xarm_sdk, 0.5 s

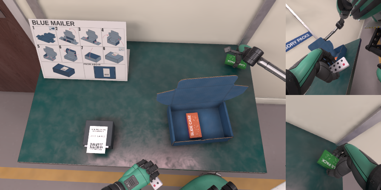R 578 -507 830, 2 1 -100, 61 -79 0, 47, tips 15 13 124, 21 75 125, 4 75 125, -13 75 121, -28 88 110. L 361 164 939, 2 -50 -86, 0 86 -50, 33, tips 14 -18 125, 21 -66 125, 4 -66 125, -13 -65 121, -28 -62 109. Base. Camera 307 232 1848, 34 -22 -91, -56 -83 0
right.set_servo_cartesian([577.7, -506.9, 829.6, -179.9, -1.3, 37.5])
right.set_gripper_position(415)
right.move_thumb(15.4, 13.5, 124.4)
right.move_index(20.5, 75.4, 125.3)
right.move_middle(4.0, 75.3, 125.3)
right.move_ring(-12.5, 75.1, 121.3)
right.move_little(-27.6, 87.9, 109.6)
left.set_servo_cartesian([360.9, 163.6, 938.8, -149.8, 0.9, -179.6])
left.set_gripper_position(289)
left.move_thumb(14.3, -17.9, 124.6)
left.move_index(21.4, -65.6, 125.2)
left.move_middle(4.0, -65.5, 125.3)
left.move_ring(-12.8, -64.9, 121.5)
left.move_little(-27.6, -62.2, 109.3)
base.move(0.0, 0.0, 0.0)

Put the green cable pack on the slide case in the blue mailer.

right.set_servo_cartesian([564.0, -529.1, 850.9, -179.8, -1.2, 37.4])
right.set_gripper_position(287)
right.move_thumb(16.1, 35.0, 120.6)
right.move_index(20.2, 62.8, 122.7)
right.move_middle(4.3, 68.1, 123.6)
right.move_ring(-12.3, 73.7, 121.6)
right.move_little(-27.7, 89.6, 109.4)
left.set_servo_cartesian([360.8, 163.5, 938.8, -149.8, 0.9, -179.6])
left.set_gripper_position(157)
left.move_thumb(14.1, -38.4, 120.6)
left.move_index(20.2, -56.0, 122.5)
left.move_middle(4.2, -59.8, 123.3)
left.move_ring(-13.0, -61.6, 120.5)
base.move(0.1, 0.1, 0.0)
